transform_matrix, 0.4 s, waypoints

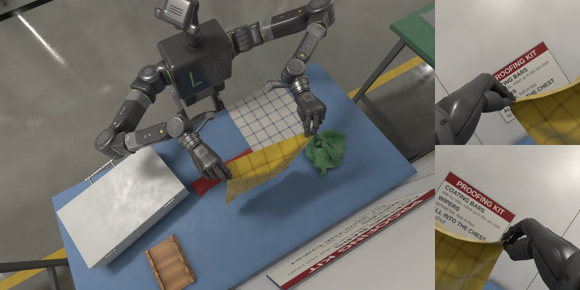R 571 -156 1241, 69 17 -71, 70 8 70, 0, tips 17 50 120, 26 57 126, 6 46 121, -10 43 56, -22 42 51. L 569 168 1241, 69 -17 -71, -71 8 -70, 0, tips 16 -44 125, 26 -47 125, 6 -46 125, -10 -43 56, -22 -42 51. Base. Camera 764 -229 2019, -36 12 -92, 46 89 -6
right matrix: -0.183 0.704 0.686 0.571 0.981 0.084 0.175 -0.156 0.065 0.705 -0.706 1.241; gripper: 0.000; thumb: 0.017 0.050 0.120; index: 0.026 0.057 0.126; middle: 0.006 0.046 0.121; ring: -0.010 0.043 0.056; little: -0.022 0.042 0.051
left matrix: -0.175 -0.705 0.687 0.569 -0.982 0.079 -0.169 0.168 0.065 -0.704 -0.707 1.241; gripper: 0.000; thumb: 0.016 -0.044 0.125; index: 0.026 -0.047 0.125; middle: 0.006 -0.046 0.125; ring: -0.010 -0.043 0.056; little: -0.022 -0.042 0.051
base: 0.000 0.000 0.000

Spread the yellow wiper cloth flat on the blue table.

right matrix: -0.183 0.705 0.686 0.571 0.981 0.084 0.175 -0.156 0.065 0.705 -0.707 1.241; thumb: 0.018 0.065 0.112; index: 0.021 0.042 0.119; middle: 0.006 0.042 0.119; ring: -0.010 0.043 0.055; little: -0.021 0.041 0.051
left matrix: -0.177 -0.705 0.686 0.569 -0.982 0.080 -0.170 0.168 0.065 -0.704 -0.707 1.241; thumb: 0.019 -0.076 0.110; index: 0.019 -0.034 0.119; middle: 0.004 -0.033 0.116; little: -0.021 -0.041 0.051
